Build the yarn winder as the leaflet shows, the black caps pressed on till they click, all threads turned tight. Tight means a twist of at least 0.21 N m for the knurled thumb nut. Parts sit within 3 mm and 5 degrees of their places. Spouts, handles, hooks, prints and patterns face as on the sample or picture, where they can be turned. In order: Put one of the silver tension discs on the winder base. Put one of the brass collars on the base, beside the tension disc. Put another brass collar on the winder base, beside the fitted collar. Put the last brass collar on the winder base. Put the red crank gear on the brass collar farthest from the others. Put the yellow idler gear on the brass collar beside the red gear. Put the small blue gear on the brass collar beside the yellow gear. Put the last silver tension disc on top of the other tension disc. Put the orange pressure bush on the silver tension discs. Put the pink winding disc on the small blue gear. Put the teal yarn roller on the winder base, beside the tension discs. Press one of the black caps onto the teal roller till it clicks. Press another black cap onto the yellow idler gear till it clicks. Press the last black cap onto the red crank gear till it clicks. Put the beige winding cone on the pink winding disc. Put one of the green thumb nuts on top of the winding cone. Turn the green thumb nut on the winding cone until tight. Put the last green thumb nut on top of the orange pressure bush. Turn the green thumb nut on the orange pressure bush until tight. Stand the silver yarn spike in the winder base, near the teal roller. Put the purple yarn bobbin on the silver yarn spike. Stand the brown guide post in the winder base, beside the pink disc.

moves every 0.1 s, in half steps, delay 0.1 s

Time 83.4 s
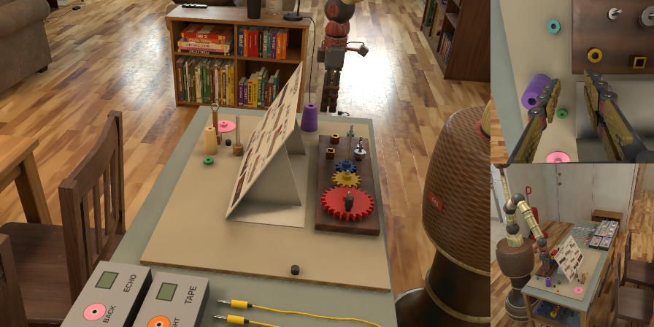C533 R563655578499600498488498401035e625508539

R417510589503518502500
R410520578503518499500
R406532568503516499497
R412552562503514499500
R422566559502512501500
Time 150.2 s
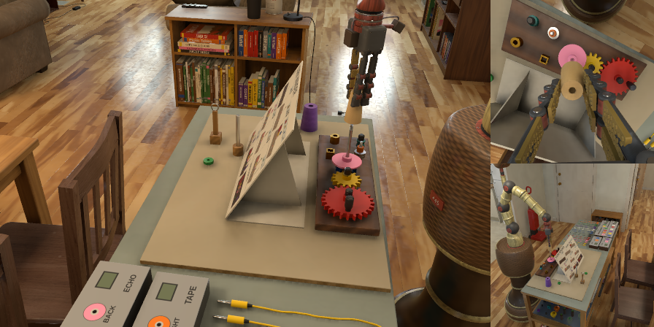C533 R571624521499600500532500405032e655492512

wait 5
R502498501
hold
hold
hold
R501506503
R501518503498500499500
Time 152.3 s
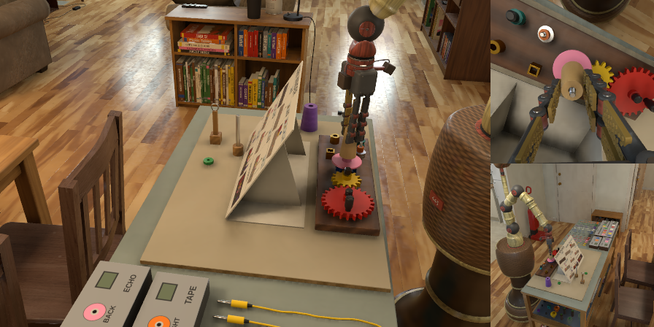C533 R571651521500600500532500405033e636499514

hold
hold
hold
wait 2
R502470501
R502440501
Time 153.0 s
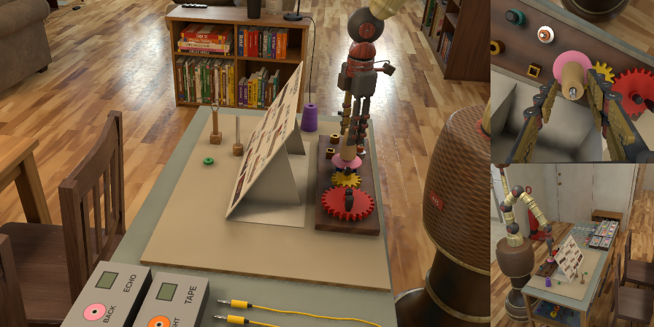C533 R571650522500600500532500405044e637499514

R496416502
R488412505
R457406510500504500500
R428402514500508500500
R404406519500508500500
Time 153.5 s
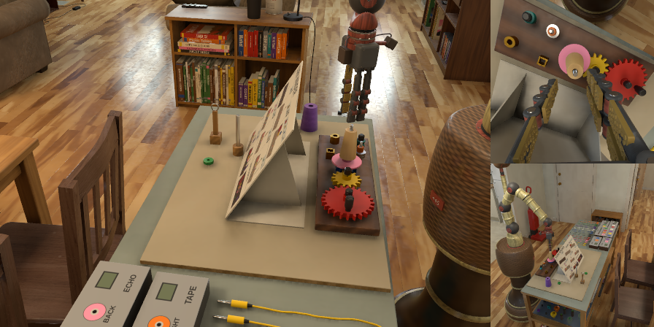C533 R565629523499600500530500405044e645493513

R395416523501508498500
R387432525501508498500
R379448526500508500500
R377480527500506500500
R377512527499504502500
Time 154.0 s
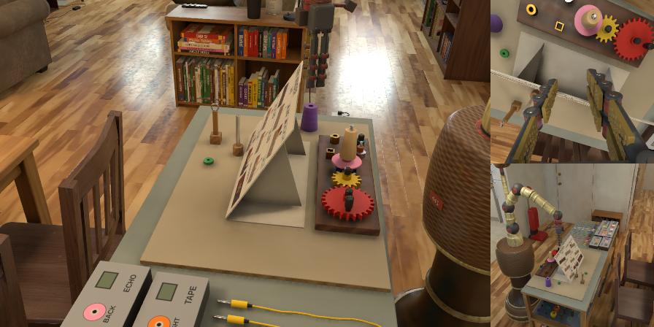C533 R537612528501600500524500403044e627497516

R385550524
R395576523501498503500
R408594521501496503500
R414600518501494503500
R418604518501494503500
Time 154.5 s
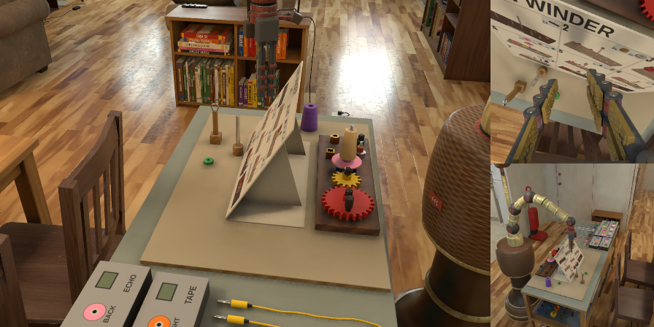C533 R509628534501600499524499403044e599514521

R418606518501494503500
R419608516501494503500
R421608517501494503500
R422608516501494503500
R427608516500494504500
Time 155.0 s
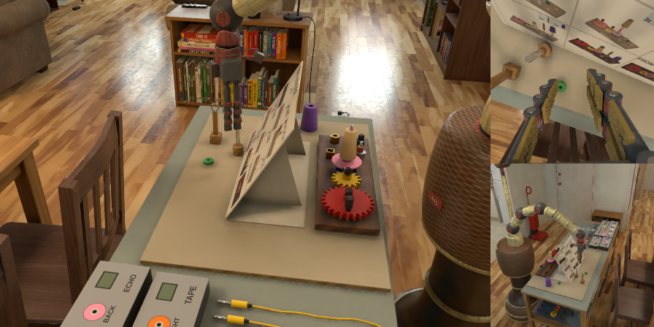C533 R490652538502600499529499404044e581534524

R440598512
R457582510
R476548505502498504500
R492520502
hold
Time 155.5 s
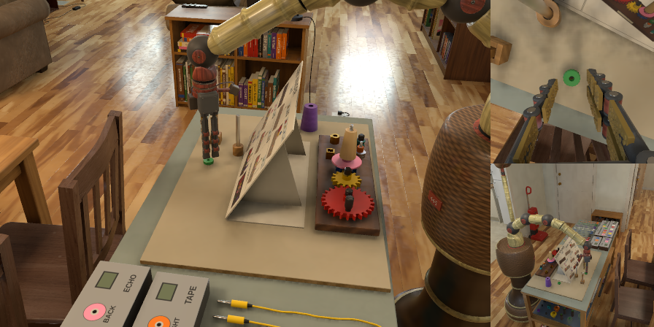C533 R475674541501600500532499405044e569557527

hold
hold
hold
hold
R504496498
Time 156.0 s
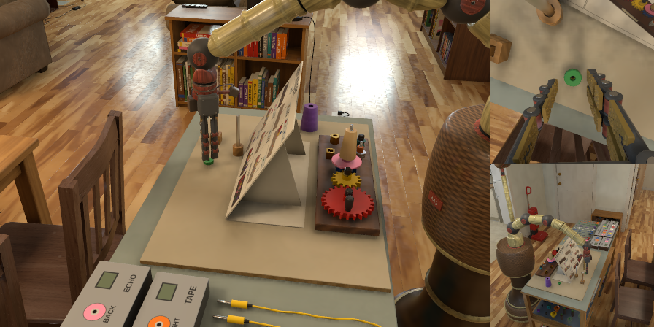C533 R475675541500600500532500405044e568558527

R505496496
hold
hold
hold
R503516499
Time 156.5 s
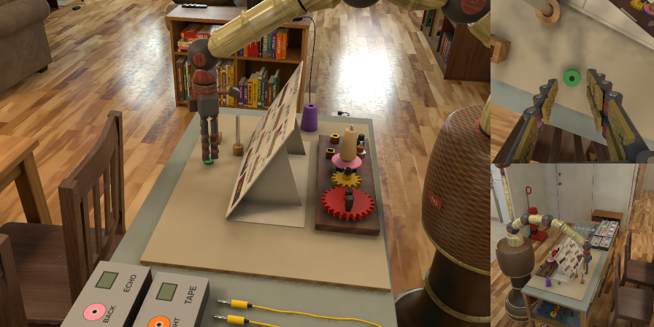C533 R476675541500600500532500405044e569557527

R503534499
R505542499498500499500
R501528498
R503512499
hold
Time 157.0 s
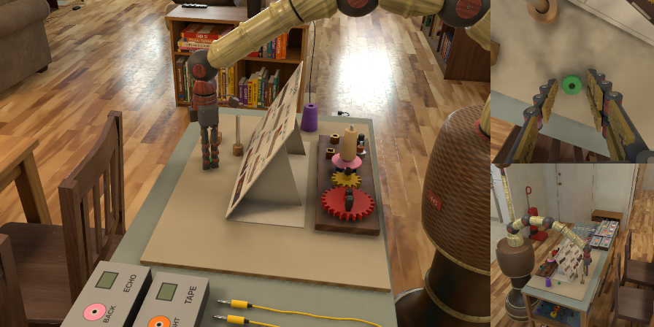C533 R476683541501600499532499405043e567563527

hold
hold
R503498499500500500478
hold
hold
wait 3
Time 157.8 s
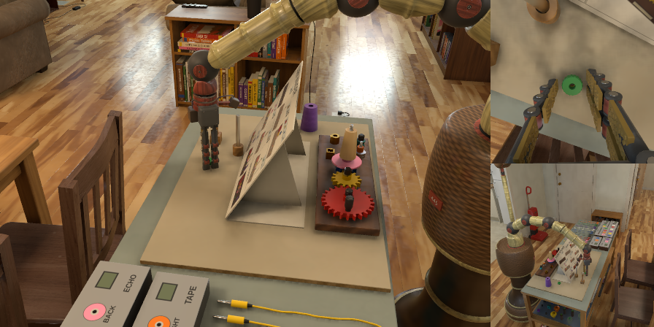C533 R476683541500600499532499405041e567563527

hold
hold
hold
R504496498500500500493
R504496498500500500504
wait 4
